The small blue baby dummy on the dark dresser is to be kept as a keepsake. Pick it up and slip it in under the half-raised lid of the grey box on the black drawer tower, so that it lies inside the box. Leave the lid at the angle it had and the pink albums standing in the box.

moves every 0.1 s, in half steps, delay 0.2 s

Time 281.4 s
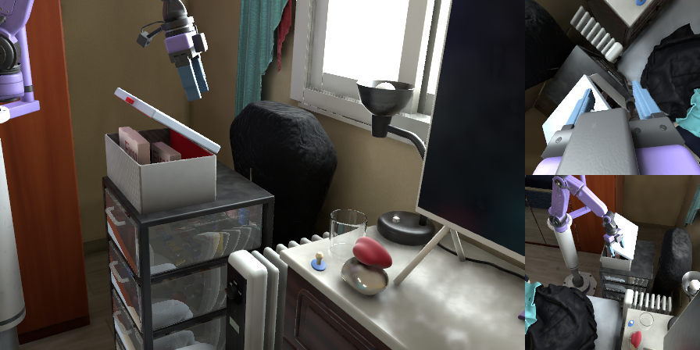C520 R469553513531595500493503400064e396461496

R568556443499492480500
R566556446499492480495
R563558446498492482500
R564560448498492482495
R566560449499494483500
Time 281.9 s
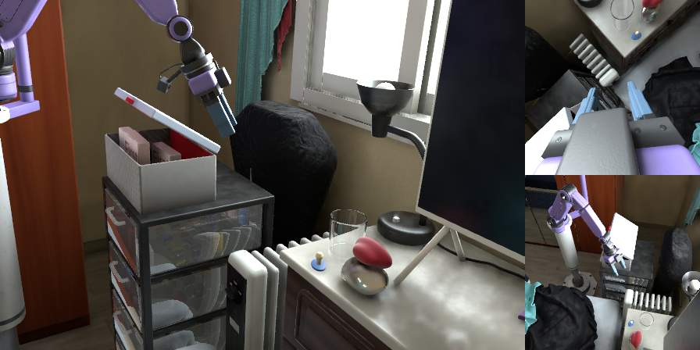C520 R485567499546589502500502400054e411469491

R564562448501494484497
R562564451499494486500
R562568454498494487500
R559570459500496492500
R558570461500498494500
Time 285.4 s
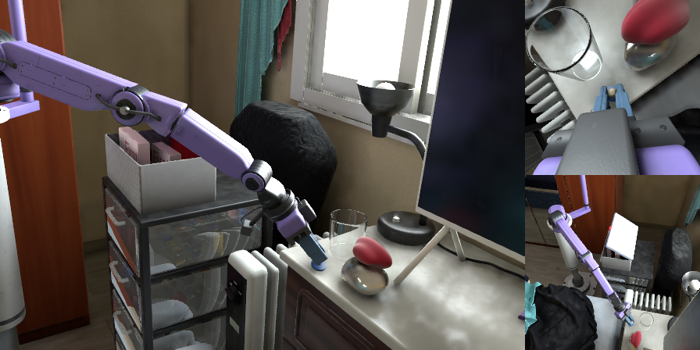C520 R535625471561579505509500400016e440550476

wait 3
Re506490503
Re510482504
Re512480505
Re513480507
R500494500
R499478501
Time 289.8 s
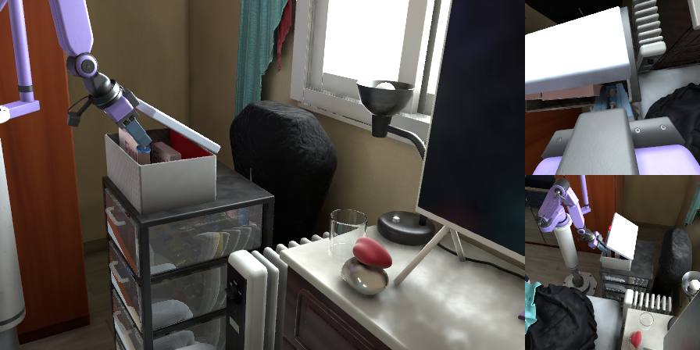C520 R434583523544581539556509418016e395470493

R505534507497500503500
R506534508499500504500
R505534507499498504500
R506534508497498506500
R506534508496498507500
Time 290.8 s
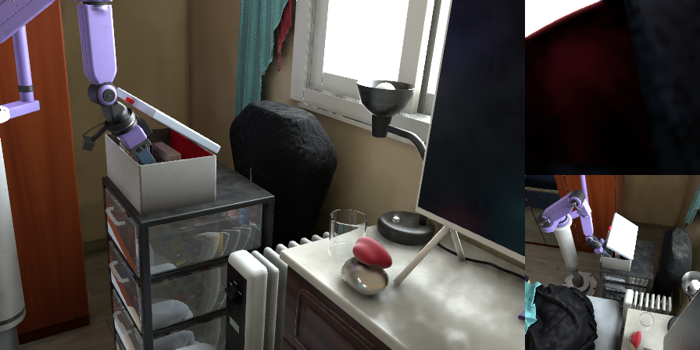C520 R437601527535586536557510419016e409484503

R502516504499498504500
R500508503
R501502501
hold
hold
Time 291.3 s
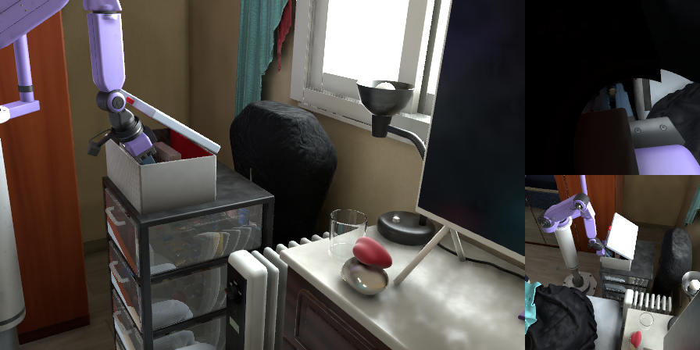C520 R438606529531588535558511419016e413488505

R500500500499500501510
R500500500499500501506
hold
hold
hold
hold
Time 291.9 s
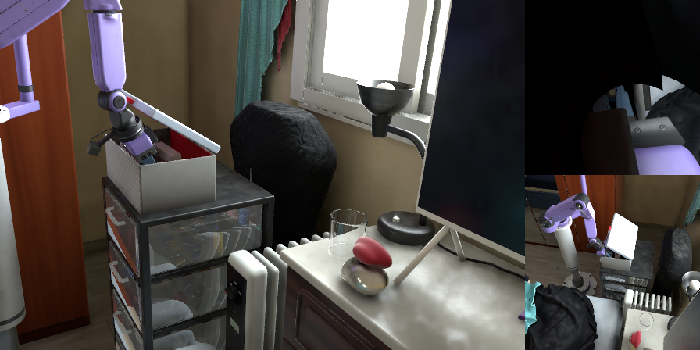C520 R438606529531589534558511419026e413488505

R499498499501500499500
R498488496503500497500
R497478494503502494500
R494470492502504491500
R494466489504504490500
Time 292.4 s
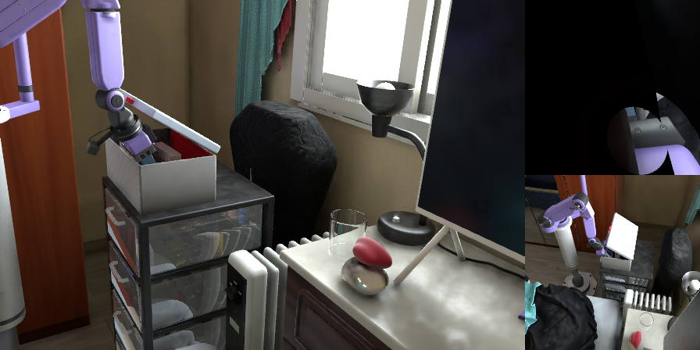C520 R438604528532588535558511419022e413487504

R494462489505502491500
R494458489505502491500e464470477
R493458490504502493500
R492456488503502494500
R494454489503502494500
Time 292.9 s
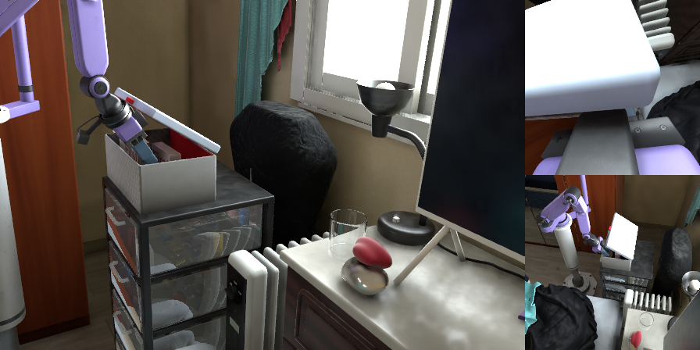C520 R436595526540584537557510418022e405480500

R495456485501504496500
R506462473501508499500
R518470460501512499524
R528484449500518500500
R537494442500524500500
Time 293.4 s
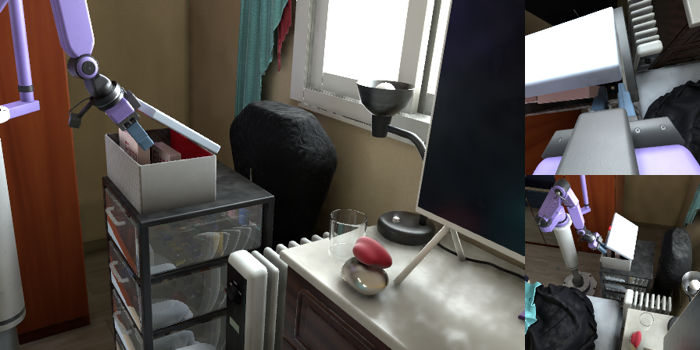C520 R435583521545581537554509416022e395471493

R553498437499530499500
R564500434499534499500
R572502436499536499500
R573502442499536499540
R566502452499530499540
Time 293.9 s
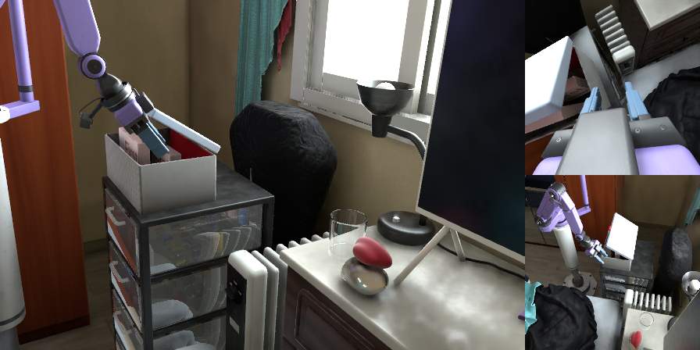C520 R450581503554581523529508405046e396471485

R557502462497524500519
R543502474497518500500
R528502485500512500500
R514502491
hold
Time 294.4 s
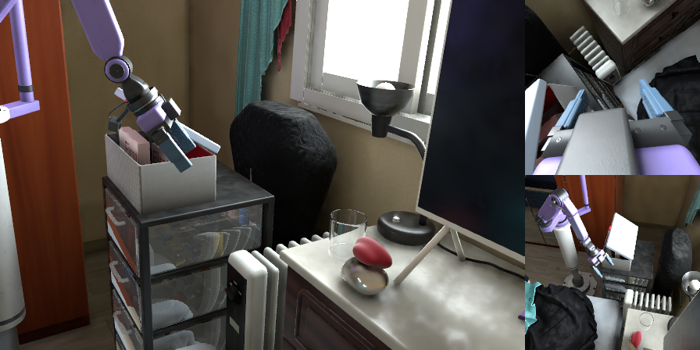C520 R465581493558581509506507400094e403474482

hold
hold
hold
hold
hold
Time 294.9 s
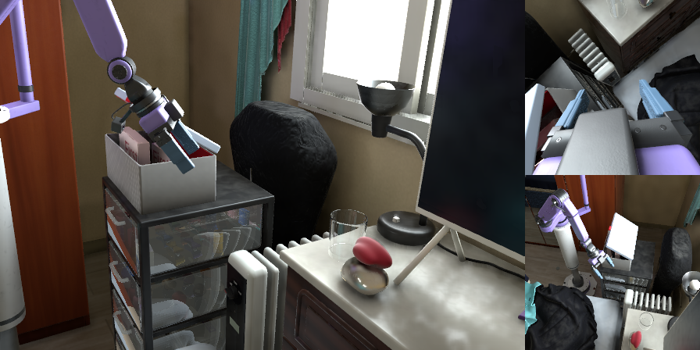C520 R466582492558581508504507400094e404475482

hold
hold
hold
hold
hold
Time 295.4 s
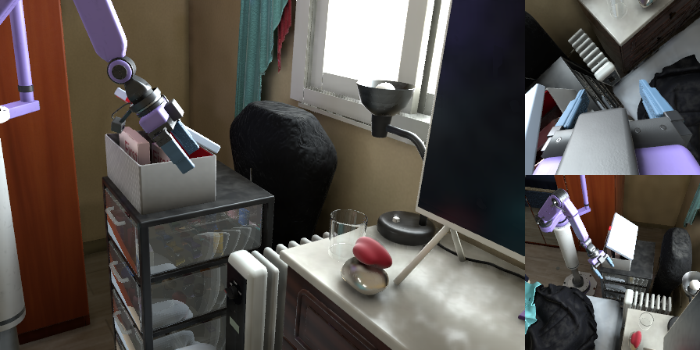C520 R466582492558581509504507400094e404475482

done
